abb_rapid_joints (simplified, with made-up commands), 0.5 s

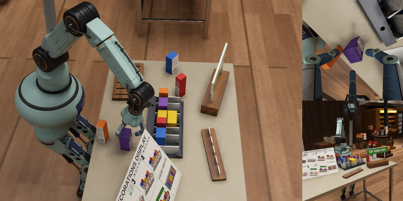R joints 34 27 99 -3 63 36, 337 -276 124, -29 5 -96, 34 -93 -15, 74, tips 0 -45 146, 39 22 146, -39 23 146. Torso joints 281. Base. Camera 537 -1206 1389, -7 65 -75, 100 7 -2
MoveAbsJ [34.4,27.4,98.6,-3.4,63.4,35.9], v10, fine, tool0;
g_MoveTo 73.9;
Set_thumb [0.0,-45.2,146.5];
Set_index [38.6,22.4,146.4];
Set_middle [-38.9,22.7,146.5];
Set_torso [281.5];
Set_base [0.0,0.0,0.0];

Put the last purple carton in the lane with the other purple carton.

MoveAbsJ [34.1,29.7,99.5,-3.7,60.0,36.1], v60, fine, tool0;
g_MoveTo 74.4;
Set_thumb [0.0,-45.4,146.5];
Set_index [38.8,22.7,146.5];
Set_middle [-39.2,22.9,146.5];
